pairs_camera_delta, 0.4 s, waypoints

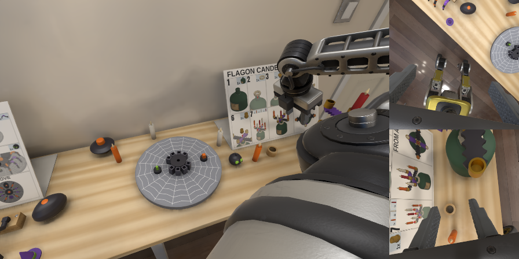R 305 -43 550, 42 52 74, 45 59 -67, 45. L -310 -57 95, 0 75 66, 67 -49 56, 110. Base. Head -48 41. Camera 1318, 0 -75 -66

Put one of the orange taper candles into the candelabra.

R: position x=-86 y=+68 z=+49 rotation rx=-2.4 ry=-20.7 rz=-13.3 | L: position x=+0 y=+0 z=+0 | base forward=+0 left=+0 turn_left=+0.0
